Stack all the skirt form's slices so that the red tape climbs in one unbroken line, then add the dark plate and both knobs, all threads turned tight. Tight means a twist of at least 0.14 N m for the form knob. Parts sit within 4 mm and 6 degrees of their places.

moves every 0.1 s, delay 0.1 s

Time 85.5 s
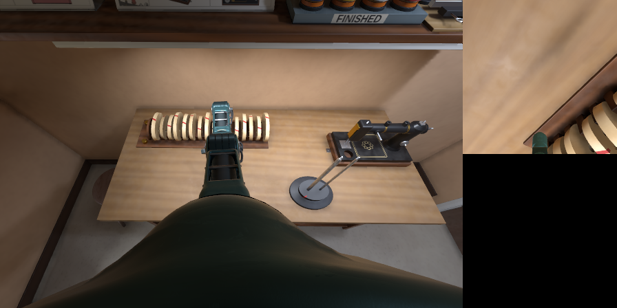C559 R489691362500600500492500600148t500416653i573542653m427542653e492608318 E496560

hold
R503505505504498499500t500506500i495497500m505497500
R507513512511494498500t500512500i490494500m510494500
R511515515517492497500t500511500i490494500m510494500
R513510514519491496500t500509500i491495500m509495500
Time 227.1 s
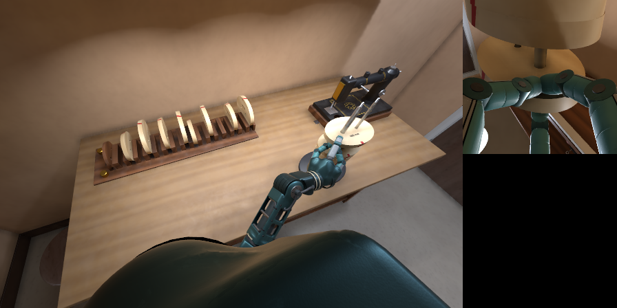C554 R584618348557487582423455546009t500494646i506504648m478512654e503645260 E464554

hold
hold
hold
R500503500499500501500t500513491i477487480m538478472
R500507499499500502500t500500499i491495493m525486486
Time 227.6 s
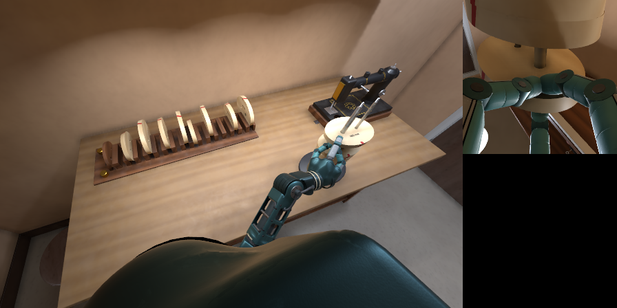C554 R584618348557488582424455546009t500494646i506504648m478512654e503645260 E464554

R500509499498500503500t500485504i509505502m506496496
R499508499496500503500t500480506i516509505m499501499
R499505499495500504500t500479506i518511505
R499504499495500505500t500485504i516509504m498501499
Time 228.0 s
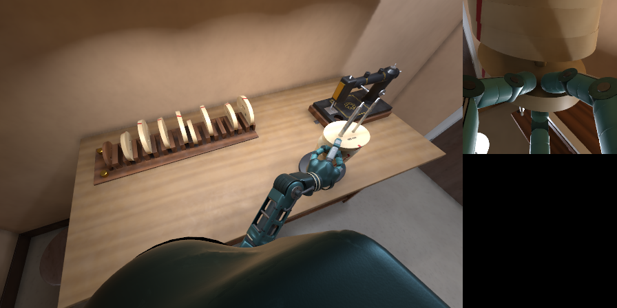C554 R584622348557493582425454548021t500482650i512507649m479512653e503645260 E464554

R500504499494501506500t500496501i507504501m499501500
R500503499494500507500t500502500i501500500
R499501500493500508500t500503499i497498499m501499500
R499500499492500508500t500508497i490494496m508495497
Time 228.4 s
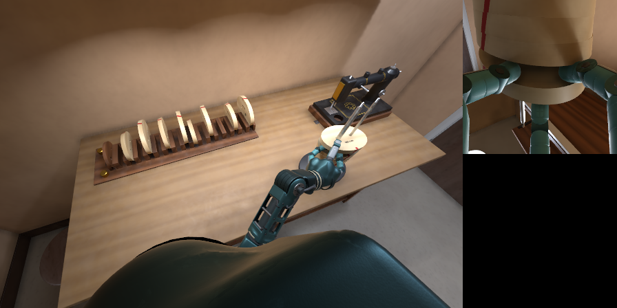C554 R584623348557504582430452552040t500471653i525515653m477513652e505644263 E464554

R497499496492500507500t500509497i488493496m511494496
R496498493492500506500t500500501i500500501m498501501
R495498492491500506500t500496502i504502502
R495499492492500506500t500495502i505503502m494503502
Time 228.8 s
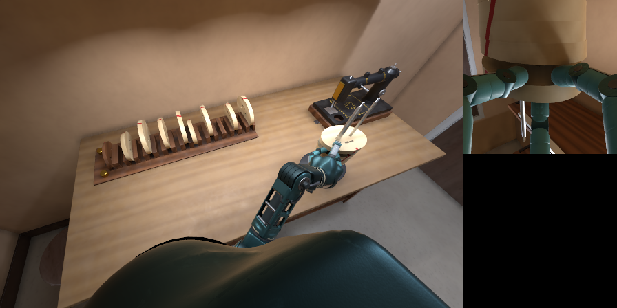C554 R583624346556520580435451558027t500478651i519511651m482511651e508643266 E464554

R497505495495500504500m497502500
R500512499i501500500m499500500
R501515501
R501512502
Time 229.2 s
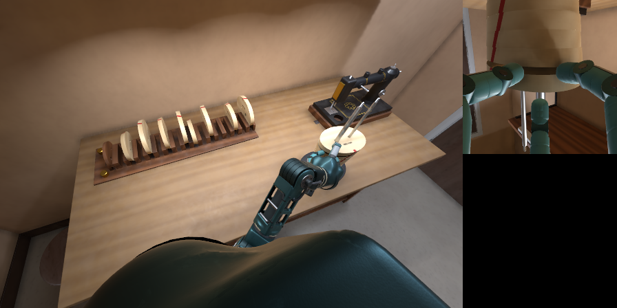C554 R582626344555529578438452562037t500473653i523514653m477513653e509642268 E464554

R501506502
hold
R500500500
hold
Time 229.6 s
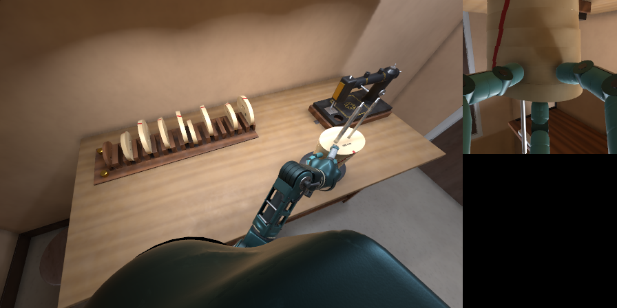C554 R582629345555529578438452562037t500473653i523513653m477513653e508642267 E464554

R499499499
R493493492500499499500
R483488486499498498500
R467492491496492494500
R453500502492485490500
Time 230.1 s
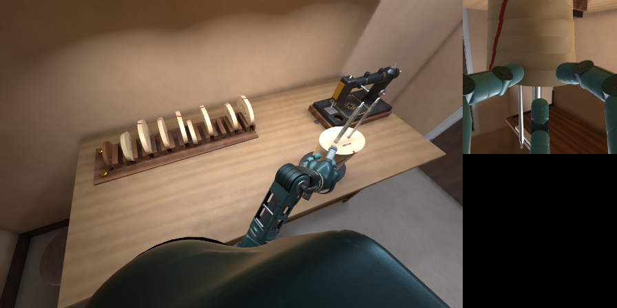C554 R577626341554529579435454561037t500473653i523513653m477513653e506643265 E464554

R444503512490479486500
R440504518489476483500
R440504523489474482500
R442504527490473482500
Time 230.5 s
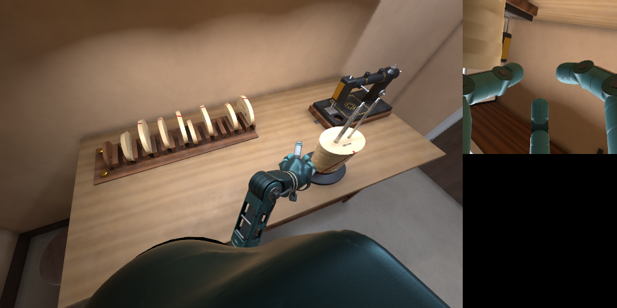C554 R552628347534532588412479542037t500473653i523513653m477513653e498646257 E464554

R443504529491473483500
R442505530491473483500
R440506529492473482500
R439506526493474481500
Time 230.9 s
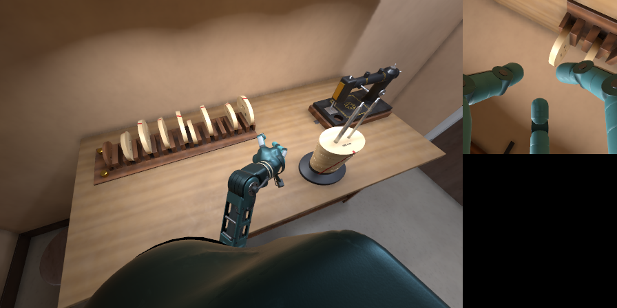C554 R527630359508540591400508505037t500473653i523513653m477513653e494647255 E464554

R438507523493474480500
R436507522493474480500
R435508523494474480500
R434508523495474480500
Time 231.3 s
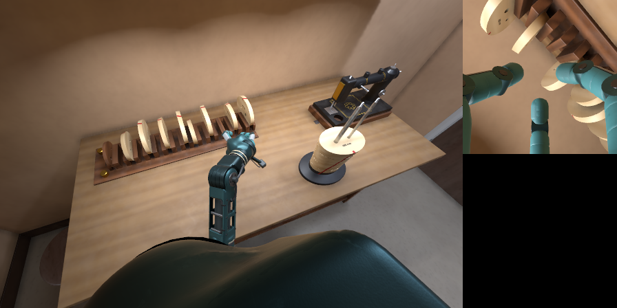C554 R499633369487550586412535467037t500473653i523513653m477513653e492646258 E464554

R434509523496475480500
R433510523496476480500
R434510522497477480500
R438508520498478481500
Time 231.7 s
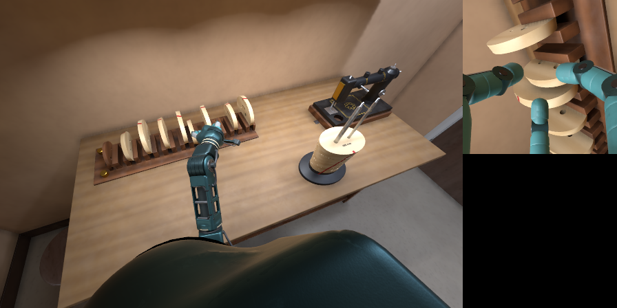C554 R470637378476561575444554437037t500473653i523513653m477513653e487644266 E464554

R450506514498482485500
R464504509499488490500
R481502504500493495500
hold
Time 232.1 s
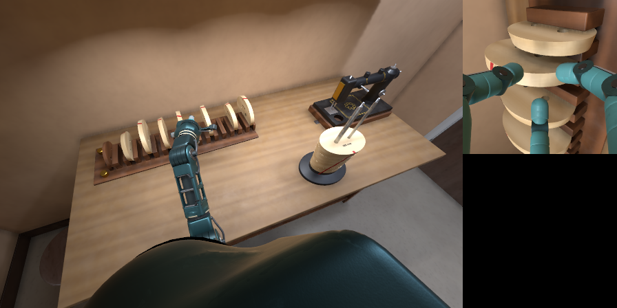C554 R451640383473568568471562427037t500473653i523513653m477513653e481641274 E464554

hold
hold
hold
hold
R498506506
